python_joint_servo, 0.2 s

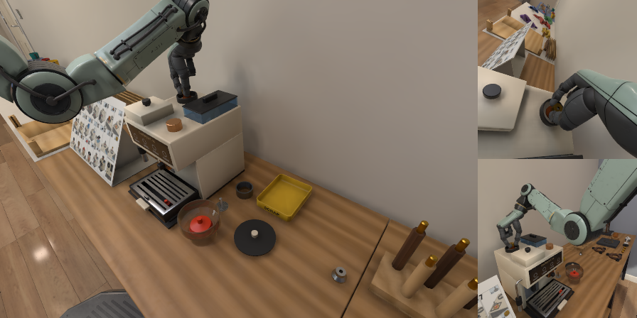R joints 23 28 87 38 -104 -66, 633 -105 1038, 0 1 -100, 56 83 0, 2, tips 20 39 148, 32 67 149, 8 54 76, -13 51 67. Torso joints 781. Camera 83 -630 1309, 68 42 -60, 49 -87 -6
arm.servo_j([0.410, 0.488, 1.527, 0.661, -1.823, -1.155])
arm.gripper.move(0.002)
arm.move_thumb(0.020, 0.039, 0.148)
arm.move_index(0.032, 0.067, 0.149)
arm.move_middle(0.008, 0.054, 0.076)
arm.move_ring(-0.013, 0.051, 0.067)
torso.move(0.781)

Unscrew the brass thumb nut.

arm.servo_j([0.409, 0.498, 1.511, 0.659, -1.813, -1.160])
arm.gripper.move(0.000)
arm.move_thumb(0.024, 0.059, 0.141)
arm.move_index(0.027, 0.049, 0.140)
arm.move_ring(-0.013, 0.051, 0.068)
